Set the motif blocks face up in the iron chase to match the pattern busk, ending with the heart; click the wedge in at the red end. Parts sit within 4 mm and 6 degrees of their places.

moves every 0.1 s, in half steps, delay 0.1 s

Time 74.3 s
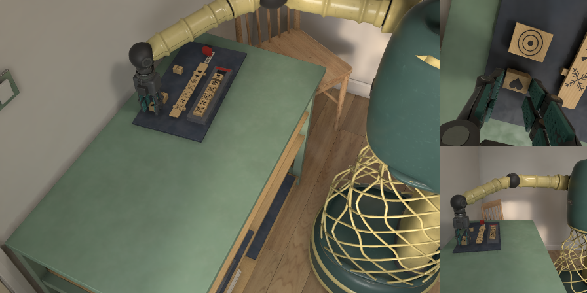C550 R429805555500600499594500465034e536723604

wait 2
R500494500
R500482500
R508464503500492500500
R517452511500478500500
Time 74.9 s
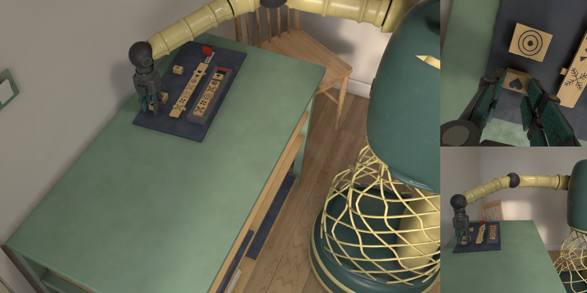C550 R429804555500600500594500465034e536722604

R528452522500462500500
R541462532501444498500
R550478540501430498500
R555490540500424497500
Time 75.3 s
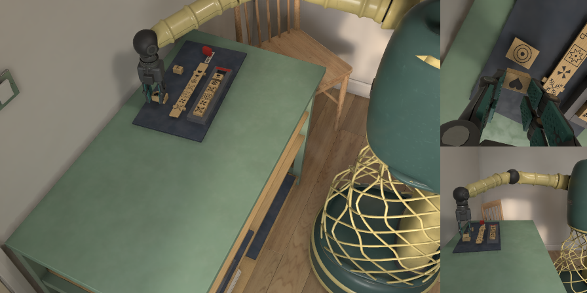C550 R436794560499600500600501499034e542714617

R556498542500422497500
R555502543500422497500
R555502543498422499500e538504568
R556500542498422499500e539506567
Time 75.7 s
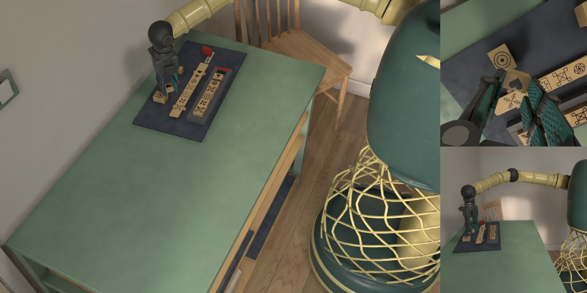C550 R448793569500600500584500554034e550713632

R556500542501422498500e540504562
R555500540501422498500e541500558
R555502540501422498500e542502556
R555500543500424497500e545502556
